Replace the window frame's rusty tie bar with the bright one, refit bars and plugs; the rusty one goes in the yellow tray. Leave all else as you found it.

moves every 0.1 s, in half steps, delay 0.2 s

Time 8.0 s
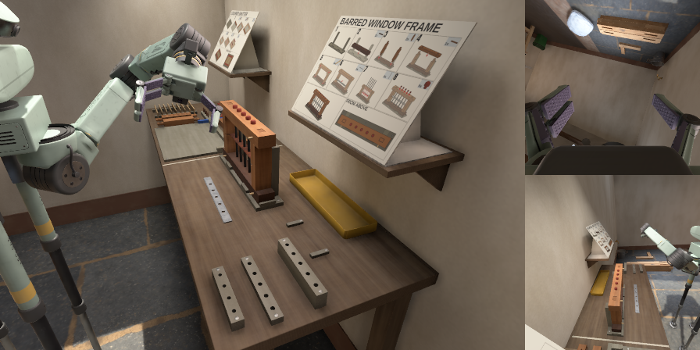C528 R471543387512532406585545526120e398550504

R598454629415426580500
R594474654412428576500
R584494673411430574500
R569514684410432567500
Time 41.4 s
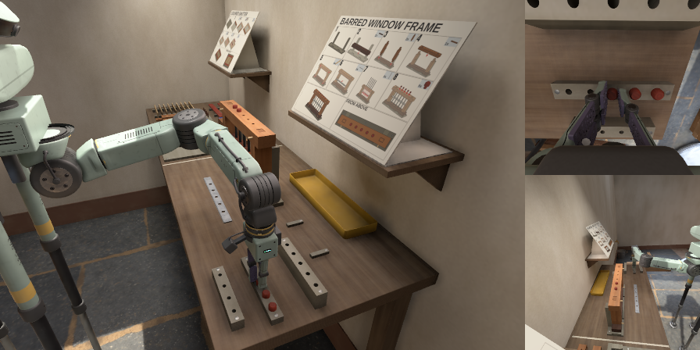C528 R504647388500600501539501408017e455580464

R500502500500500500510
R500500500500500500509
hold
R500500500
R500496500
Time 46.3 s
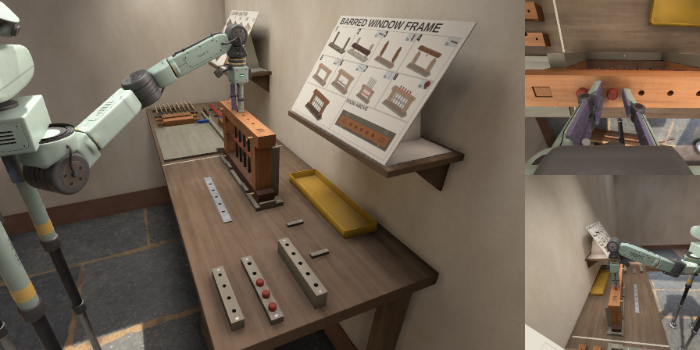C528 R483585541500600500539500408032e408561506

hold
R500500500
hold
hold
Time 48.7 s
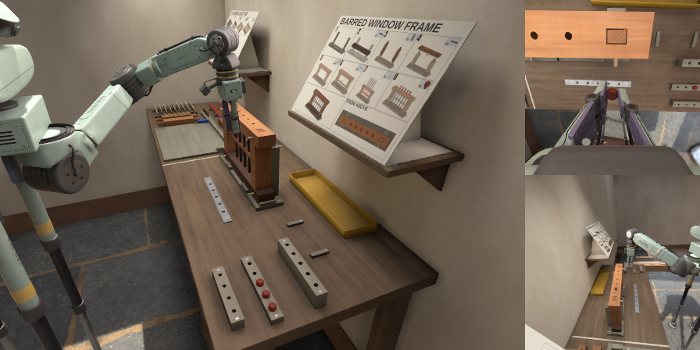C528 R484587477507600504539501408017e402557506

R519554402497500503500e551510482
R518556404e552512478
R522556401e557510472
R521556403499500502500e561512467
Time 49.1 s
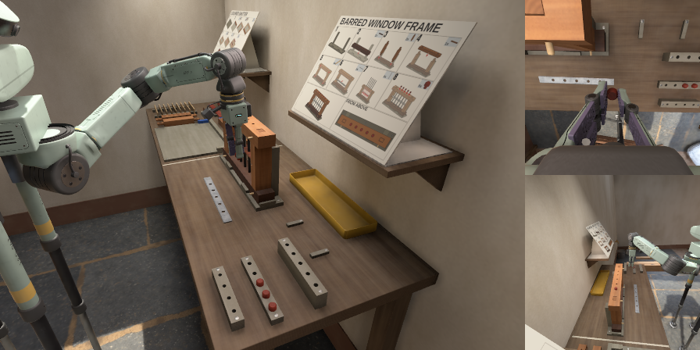C528 R488598457505600503539501408017e413559502

R519556402e563514463
R519558402497500501500e564516460
R520556404497500501500e563520457
R521554403497500503500e564520451
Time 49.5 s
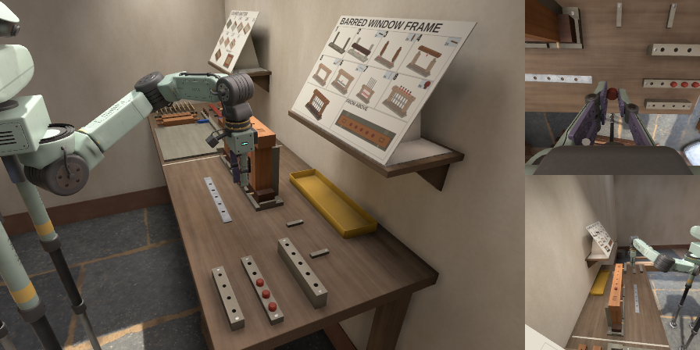C528 R492610436503600503539501408017e426562495

R521554403e563522446
R519556402497500501500e560522443
R518556404e558524439
R520562411499500502500e553528440
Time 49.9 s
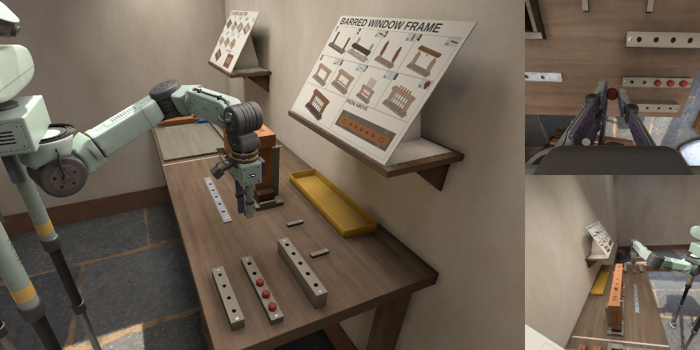C528 R496622416501600501539501408017e440566483

R517568423e546532446
R509562452
R505548478
R502528496498500499500
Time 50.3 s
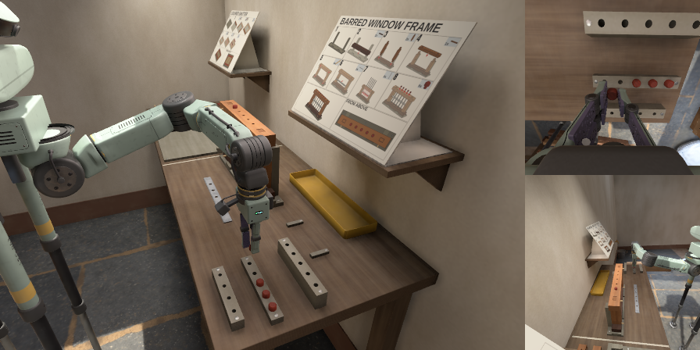C528 R500635398500600501539501408017e449572472

R500512500
hold
hold
hold
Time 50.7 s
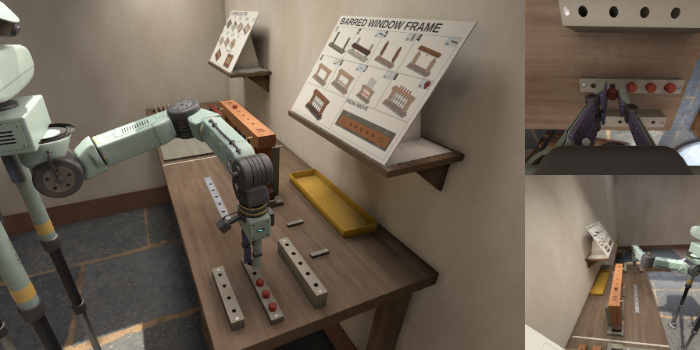C528 R500640397500600500539500408017e450575472

R502502501
R502506501
R502510501
R500512500
R500512500
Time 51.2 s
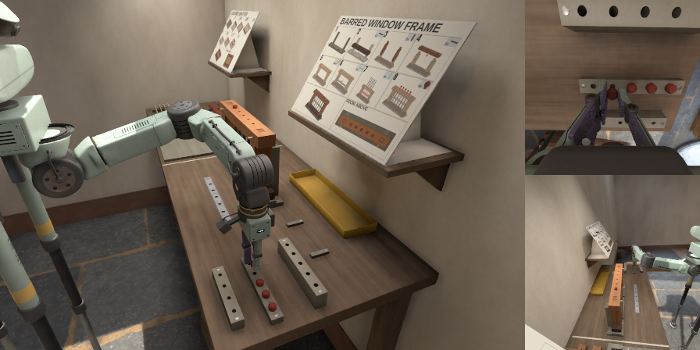C528 R500641397500600500539500408017e450575472

R500512500
R500512500
R500510500
R500508500
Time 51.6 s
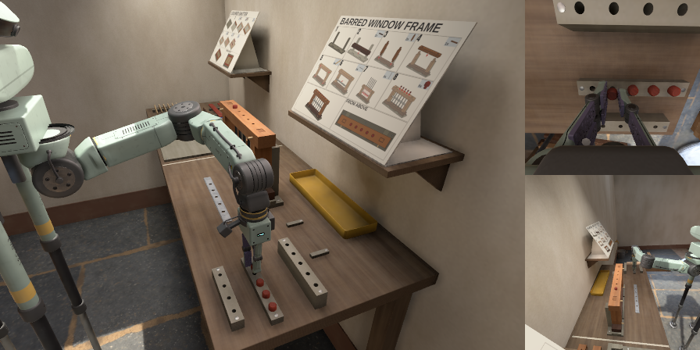C528 R500644397500600500539500408017e451577472

R500508500
R500508500
R500510500
R500512500
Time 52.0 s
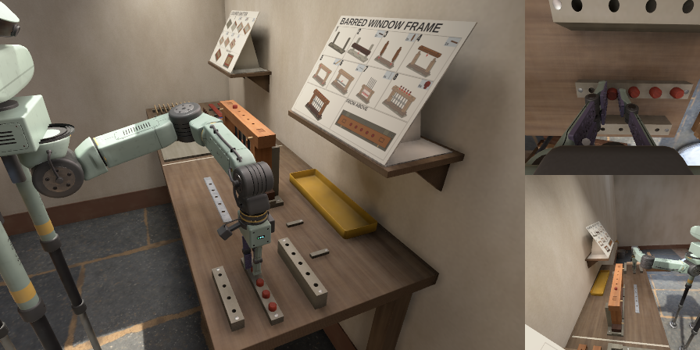C528 R500645397500600500539500408017e451578472

R500512500
hold
hold
hold
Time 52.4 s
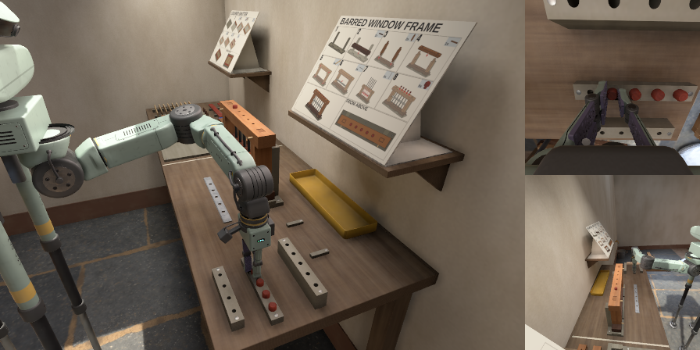C528 R500647397500600500539500408017e451579472

R500500500500500500510
R500500500500500500509
hold
hold
hold
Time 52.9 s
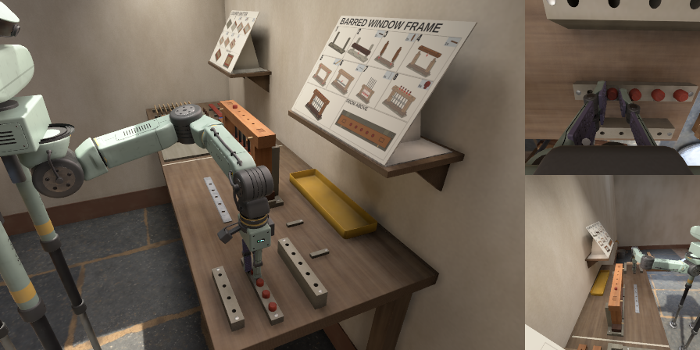C528 R500647397500600500539500408026e451579472

hold
R499490502e498490499
R498470506e491476505
R495450522500500500506
R491438548501500498500
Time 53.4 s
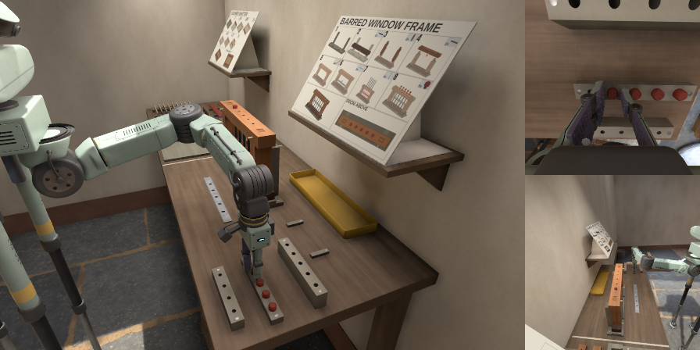C528 R500645398500600500539500408026e450577473

R487436574
R482436590501500498500e444466563
R481436598501500498500e436464565
R479434597501500498500e434468561
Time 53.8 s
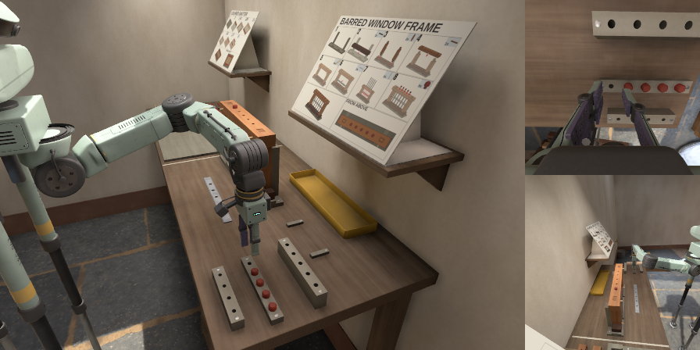C528 R498632411502600501539500408032e442570482

R480436596501500498500e437476554
R480438596503500499500e434476549
R483436599503500497500e434476544
R482436596e434478540
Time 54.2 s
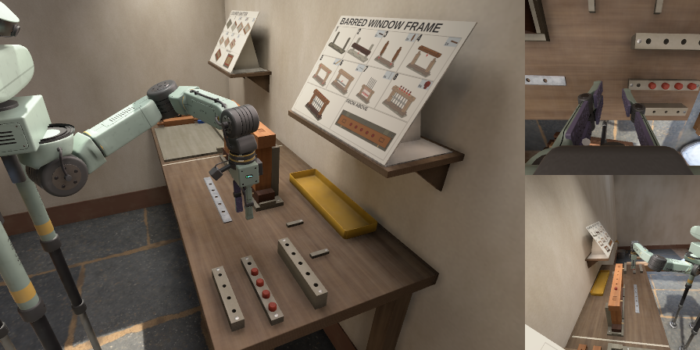C528 R493619431504600501539500408032e428564495

R482436596503500499500e436480534
R481436598503500499500e438484530
R480436596501500498500e439486527
R480438596502500496500e443488524
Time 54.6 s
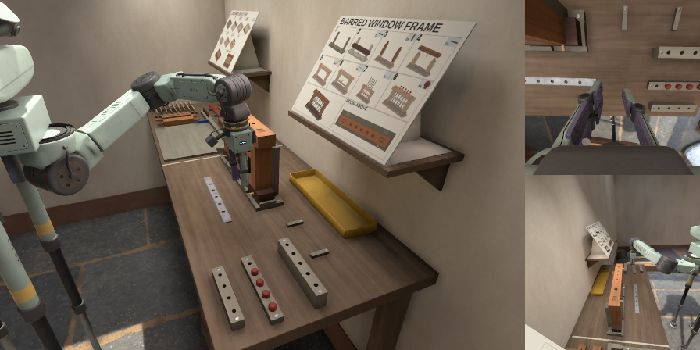C528 R489605451506600502539500408032e414561502

R482438596e447486519
R481436598503500499500e451486514
R481440598503500499500e457488510
R482444601e462490508
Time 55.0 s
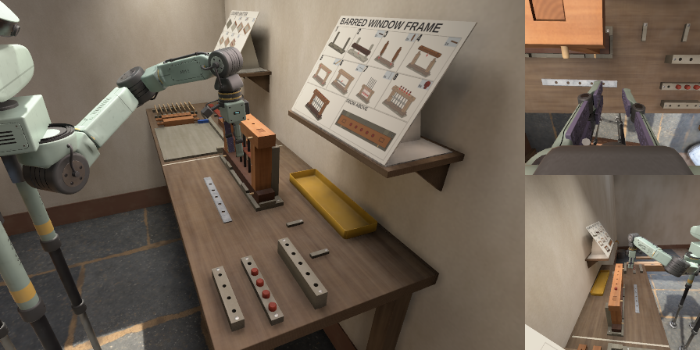C528 R485592471508600503539499408032e403558507

R485456604e469494507
R487466609e475498507
R489478615501500503500e482502506
R491488615500500504500e491506505
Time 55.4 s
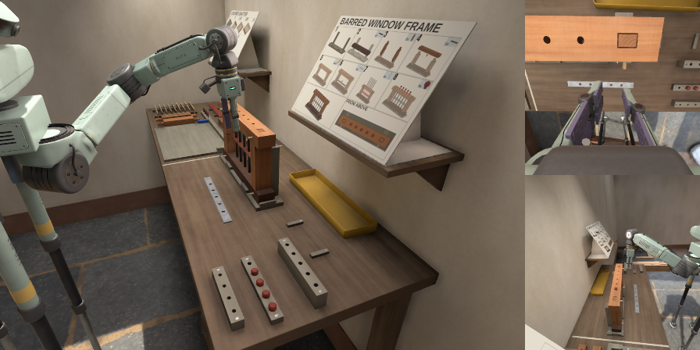C528 R482582493508600503539500408032e396557508

R494498614500500504500e501508503
R494502619500500504500e511504500
R494502619500500504500e519504497
R494502619500498506500e530502491
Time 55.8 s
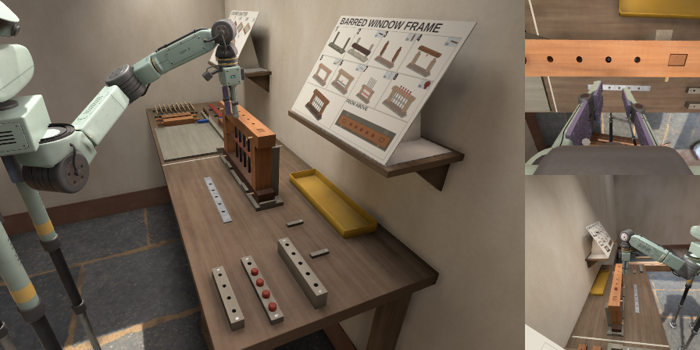C528 R480581517505600502538500408032e395558509

R496504615e541502489
R498502616500500504500e557498478
R497502601500500504500
R498502577
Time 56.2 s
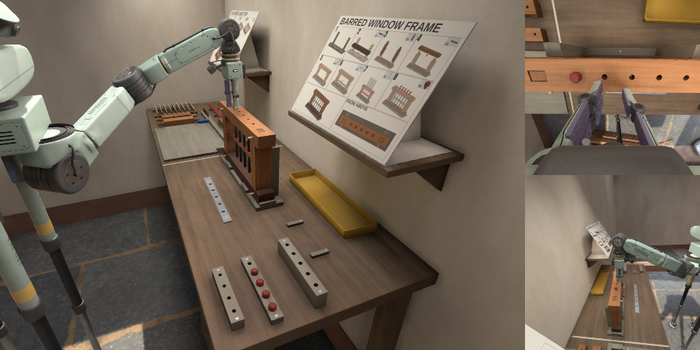C528 R479581541502600500539499408032e404559506

R499502545503500503500
R501500520504500502500
hold
hold
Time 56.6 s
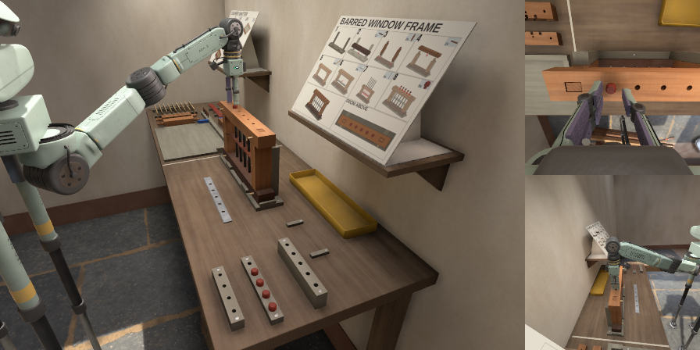C528 R478581552500600499539499408032e414558501

R502500501
hold
hold
R501516498
R500532500500500500479
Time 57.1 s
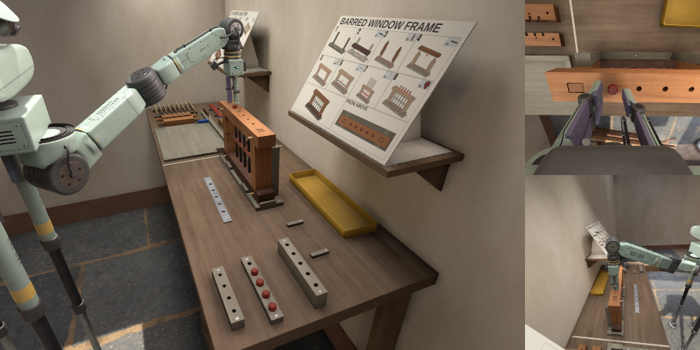C528 R478581552500600500539500408032e414558501

R499528502
hold
hold
R500500500
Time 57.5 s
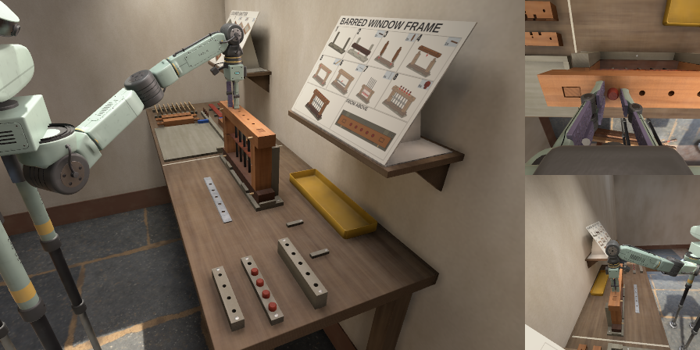C528 R478585552500600500539500408018e411561504

hold
hold
hold
R500482500
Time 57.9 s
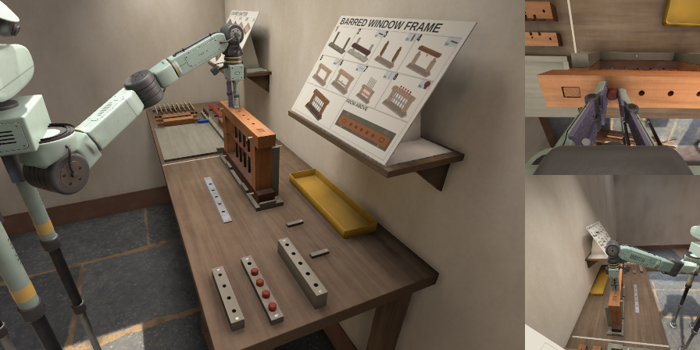C528 R478585552500600500539500408017e411561504

R500466494
R502466475
R503480451501500498500
R504492422502500496500e436498530
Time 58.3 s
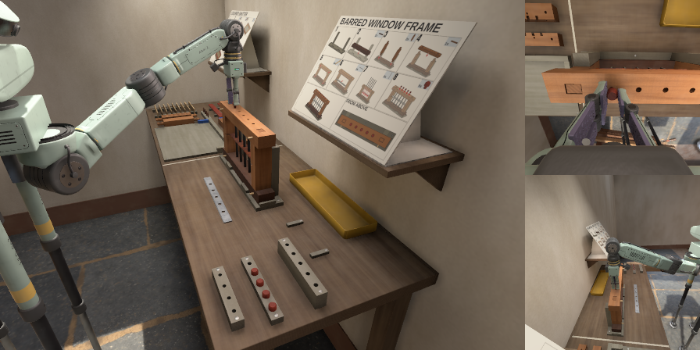C528 R478580550500600500539500408017e412558502

R505498400e436494523
R505500383500500496500
R506500381
R506502381500500496500e475500509
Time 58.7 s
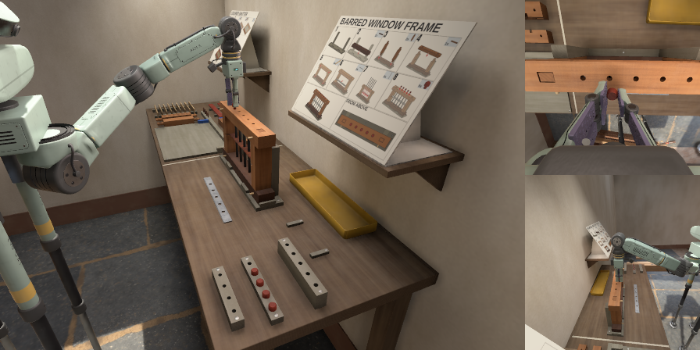C528 R480579531503600503539501408017e399558507

R508502382e484496502
R508500382500500496500e492494499
R507502384e502494496
R509512385497500497500e509496495
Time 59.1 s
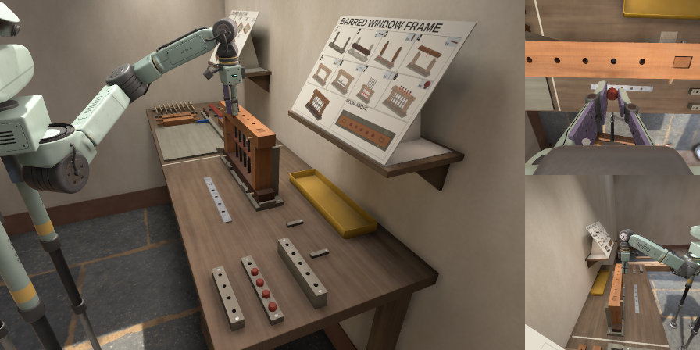C528 R481580507506600504539501408017e395557508

R511522385e518498494
R514536389e526504494
R516548394e534508492
R518558399497500501500e538512492
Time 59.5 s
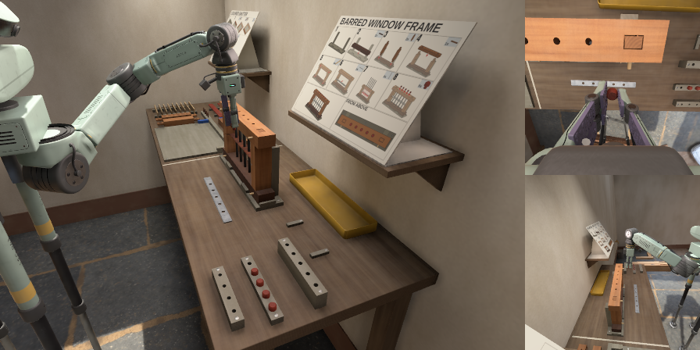C528 R483584484507600504539501408017e398556507

R519560402497502503500e546512489
R518562399e552512485
R517562401498500504500e553512481
R517562401e557514478
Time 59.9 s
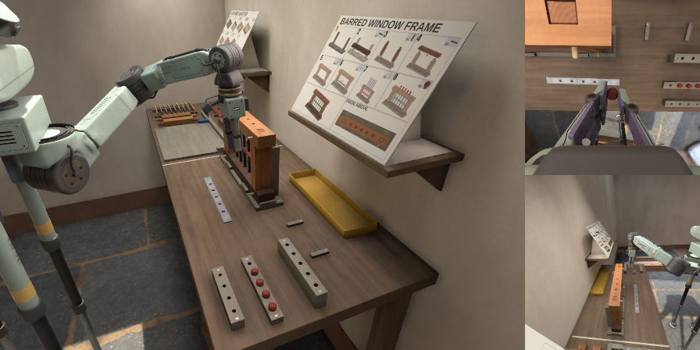C528 R486596463505600503538500408017e407558505

R519562402497500501500e559514472
R518562404497500501500e561516469
R517560405497500503500e562516465
R518560404e564518461
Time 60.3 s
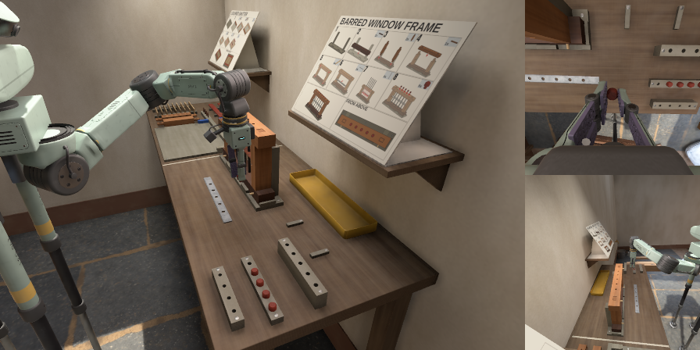C528 R490609442503600502539501408017e420561499

R516562403497500501500e567520454
R516562403499500502500e564522451
R518560404497500501500e563524446
R517566412497500501500e558530448
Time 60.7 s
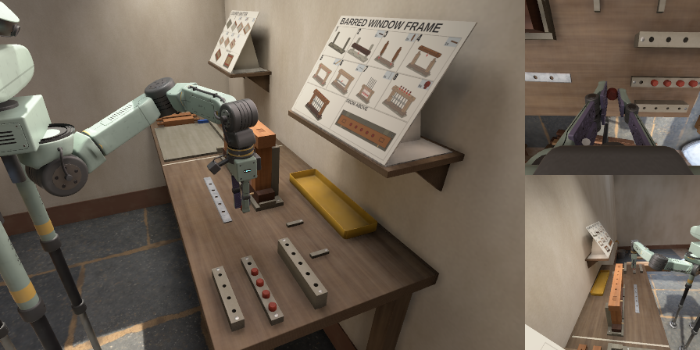C528 R494622422501600501539501408017e434565490

R512570423497500501500e551534454
R508566449e534530471
R505552478
R502530494
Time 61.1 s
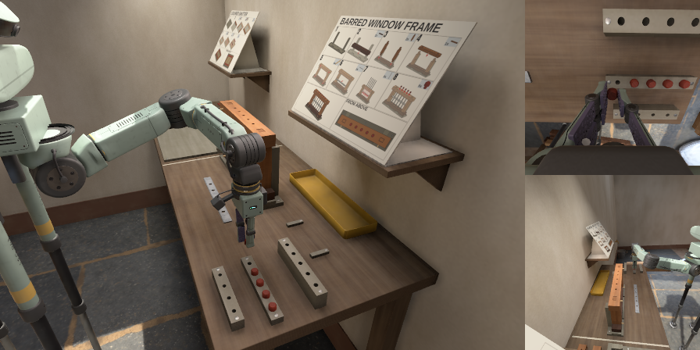C528 R496636407500600501539501408017e444571480

R500510500
hold
hold
hold
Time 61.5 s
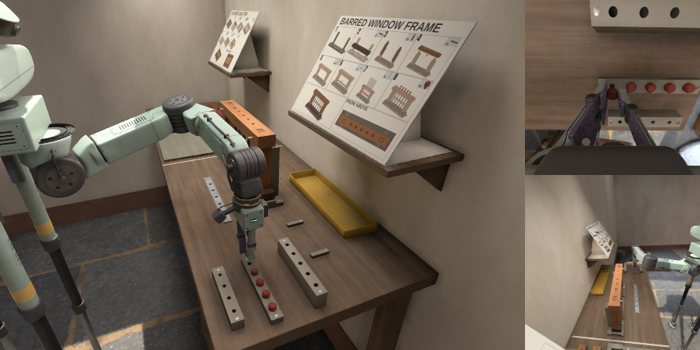C528 R497640406500600500539500408017e445573480

R502502501
R502506501
R500510500
R500512500
R500514500
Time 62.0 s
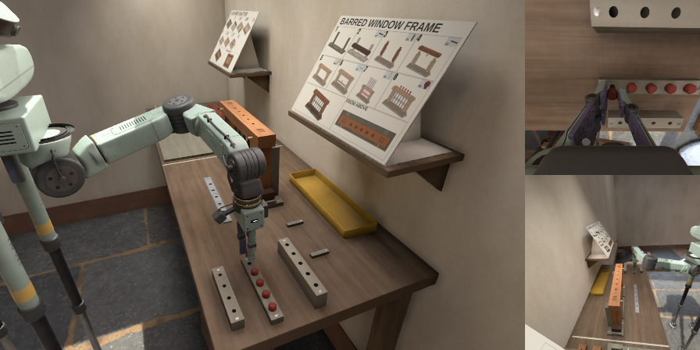C528 R497641406500600500539500408017e445574480

R500512500
R500510500
R500508500
R500510500
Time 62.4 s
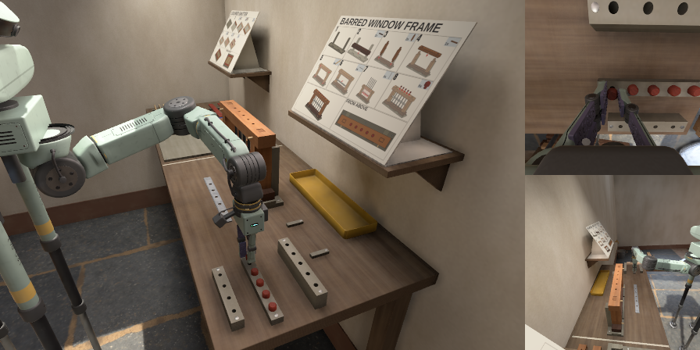C528 R497644406500600500539500408017e445575480

R500508500
R500508500
R500510500
R500512500
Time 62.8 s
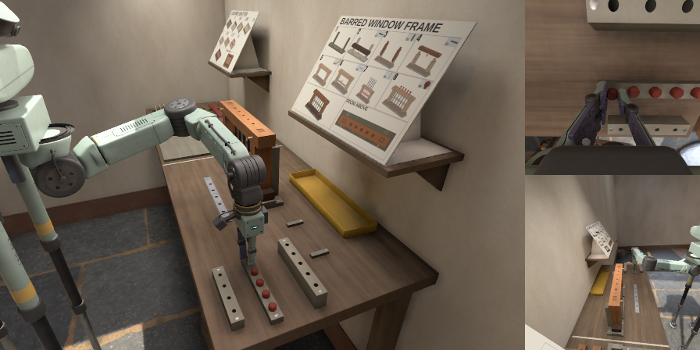C528 R497646406500600500539500408017e446576480

R500512500
hold
hold
hold
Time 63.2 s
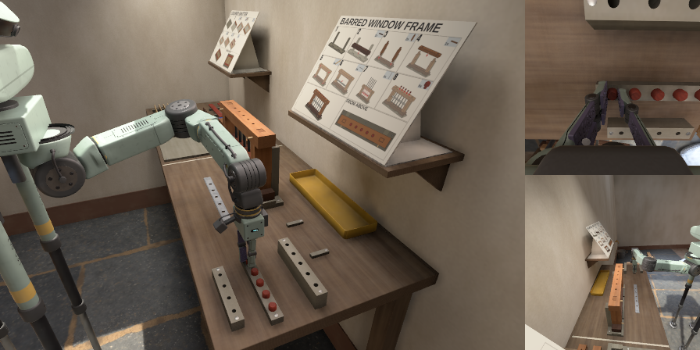C528 R497648406500600500539500408017e446577480

R500500500500500500510
R500500500500500500509
hold
hold
R499488502
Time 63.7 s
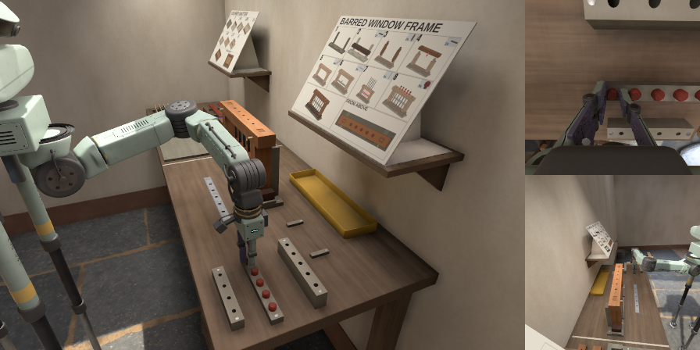C528 R497648406500600500539500408026e446577480

R499468502
R497452512501500498500e486470507
R490448530502500496500e474464522
R482456560503500493496e454466544
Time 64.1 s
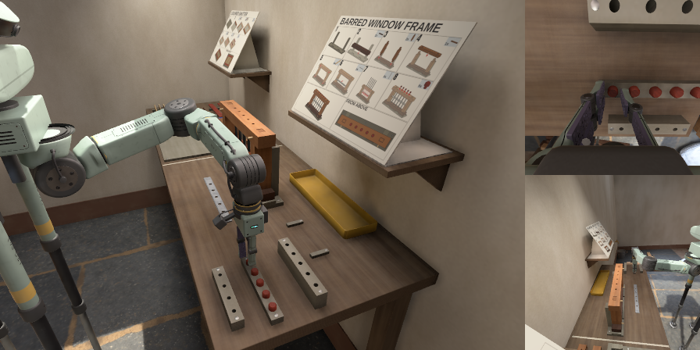C528 R496642407501600500539500408026e445574481

R473470586505500489500e435474564
R465480605507500488500e419480575
R463482610507500488500e411482574
R464484613505500487500e402486570
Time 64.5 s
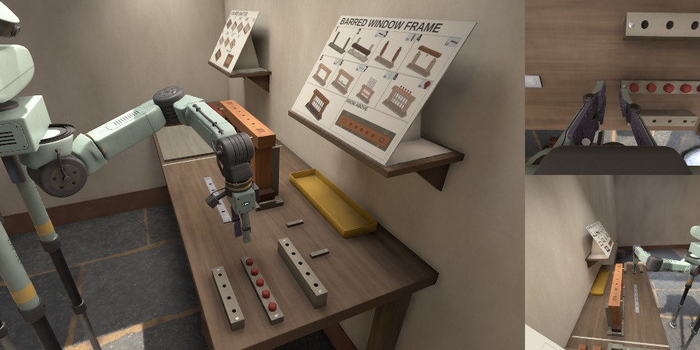C528 R491635423508600503539500408022e432568493

R464484613506500485500e395490565
R463484615508500486500e389492560
R464482613508500486500e388498551
R464484613508500486500e384504545
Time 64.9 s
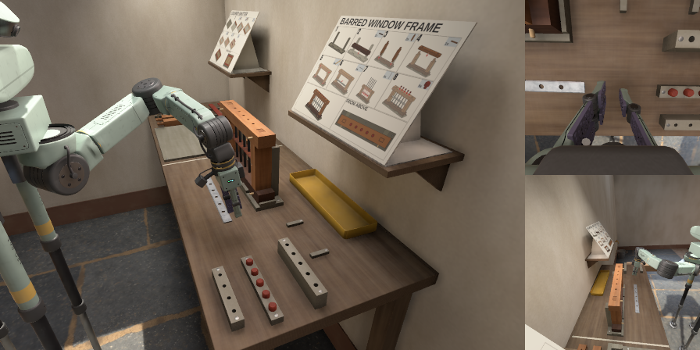C528 R484631447519598508539500408022e410566507

R463484610505500487500e383508536
R464482613506500485500e380514528
R463482615508500486500e379518521
R467484612509500482500e382522512
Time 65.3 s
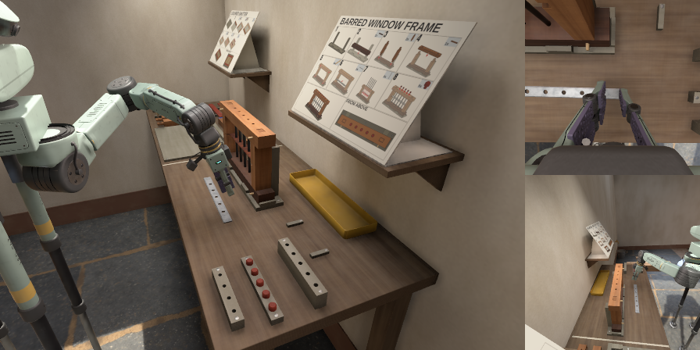C528 R476628470529595512538500408022e385568515

R470484613509500478500e381530505
R478482612512500470500e382538499
R486484602514498467500e392548494
R493486590516498466500e404550491
